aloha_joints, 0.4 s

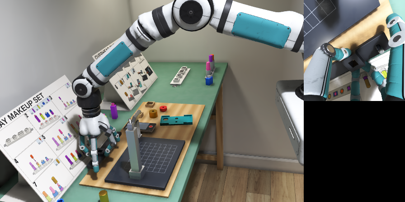R joints 5 62 65 0 53 2, 735 -62 56, 0 0 -100, 99 -13 0, 29, tips 0 -24 145, 90 -29 145, 11 19 145, -10 19 145, -90 -29 144. Torso joints 684. Base. Camera 343 847 670, 19 -89 -42, -98 -16 -10
[0.092, 1.084, 1.135, 0.000, 0.923, 0.035, 0.18, 0.000, -0.024, 0.145, 0.090, -0.029, 0.145, 0.011, 0.019, 0.145, -0.010, 0.019, 0.145, -0.090, -0.029, 0.144, 0.684, 0.000, 0.000, 0.000]

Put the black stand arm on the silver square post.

[0.089, 1.040, 1.177, -0.001, 0.925, 0.039, 0.09, 0.000, 0.015, 0.113, 0.090, -0.029, 0.145, -0.003, -0.015, 0.119, 0.003, -0.015, 0.119, -0.089, -0.029, 0.145, 0.684, 0.000, 0.000, 0.000]
